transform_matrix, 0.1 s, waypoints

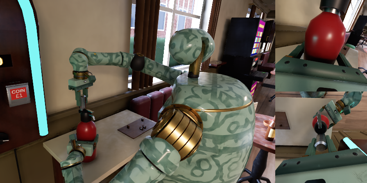R 535 8 308, 0 -1 -100, 7 100 -1, 32. L 514 7 124, 36 -93 2, -93 -36 -1, 93. Base. Camera 3 649 647, 35 -88 -32, -92 -38 6
right matrix: -0.998 0.067 -0.003 0.535 0.067 0.998 -0.008 0.008 0.003 -0.008 -1.000 0.308; gripper: 0.032
left matrix: -0.014 -0.933 0.361 0.514 0.012 -0.361 -0.933 0.007 1.000 -0.009 0.016 0.124; gripper: 0.093
base: 0.000 0.000 0.000

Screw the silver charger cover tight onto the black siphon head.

right matrix: -0.513 0.858 0.010 0.536 0.858 0.513 -0.022 0.007 -0.024 -0.003 -1.000 0.308; gripper: 0.023
left matrix: -0.010 -0.934 0.358 0.514 0.000 -0.358 -0.934 0.007 1.000 -0.010 0.004 0.122; gripper: 0.083
